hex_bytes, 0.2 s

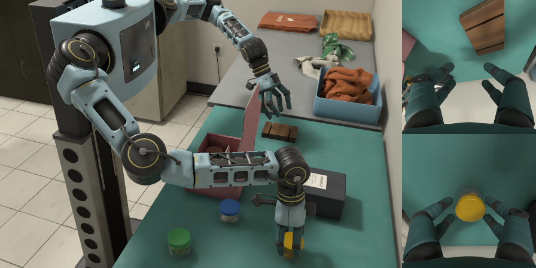R 217 716 620, 13 99 -4, 32 0 95, 55, tips 19 -35 131, 19 36 131, -19 36 131, -19 -36 131. L 266 645 1123, 42 82 -40, 69 0 72, 50, tips 19 33 131, 19 -33 131, -19 -33 131, -19 33 131. Base. Camera 767, 0 55 83, 100 0 0

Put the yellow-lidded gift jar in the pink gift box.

8068008148008008009FA80080C7FB8007E57FB8007E37FC8008197FC8008008008008008008DA800800800800800800800800800800800800800800800
